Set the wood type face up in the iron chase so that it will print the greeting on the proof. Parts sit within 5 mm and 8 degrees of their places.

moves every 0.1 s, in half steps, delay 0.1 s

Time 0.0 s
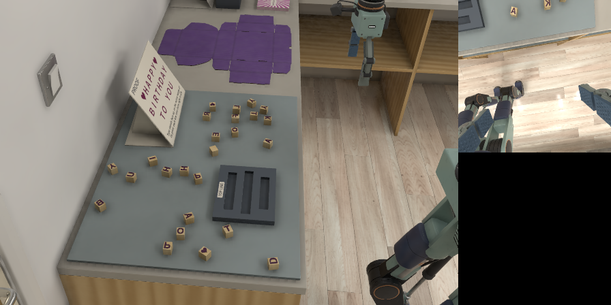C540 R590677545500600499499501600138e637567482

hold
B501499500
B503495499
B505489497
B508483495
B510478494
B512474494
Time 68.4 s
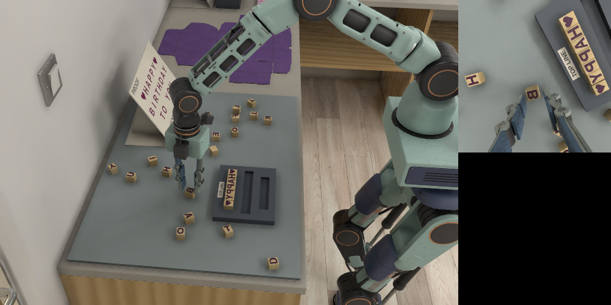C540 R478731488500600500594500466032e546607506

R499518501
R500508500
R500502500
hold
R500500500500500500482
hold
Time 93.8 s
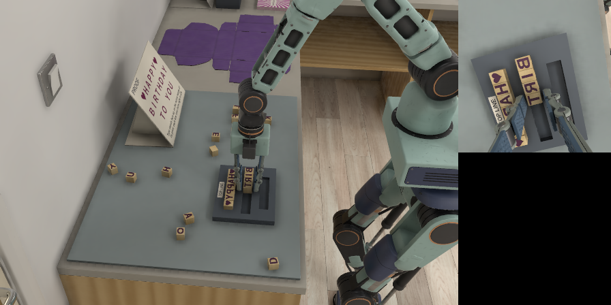C540 R517732491500600499600500491032e562587495

R497462500
R487462504500502500500
R470472510500504500500
R438474520501508499500
R408476528501512499500
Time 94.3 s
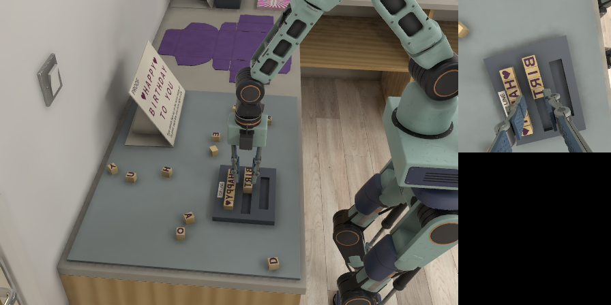C540 R514725492500600499599500490032e566584495

R390486532500514500500
R382496535500514500500
R377502537501514501500
R377510537500514503500
R386522534500514503500
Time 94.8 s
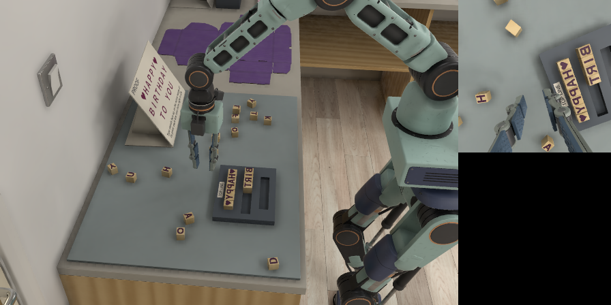C540 R484721501501600500597499477032e552598498

R397534531500514503500
R425532522500510503500
R453522513500506503500
R479508504
hold
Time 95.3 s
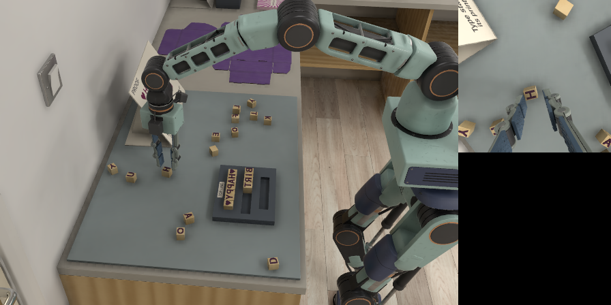C540 R460728508501600500594499467032e539622502

hold
hold
hold
R499516501
R499532501
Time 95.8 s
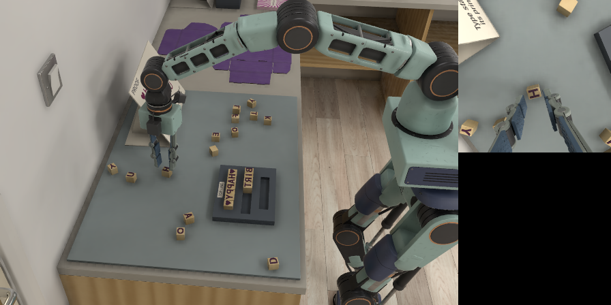C540 R460728508500600500594500467032e539623502

R500530500500502500500
R500518500
R500508500
hold
hold
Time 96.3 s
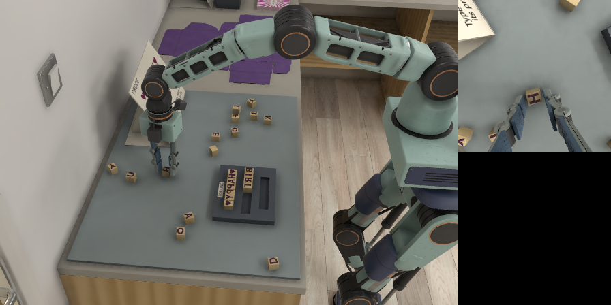C540 R459734508500600500594500466032e538627502

R500500500500500500482
hold
hold
hold
hold
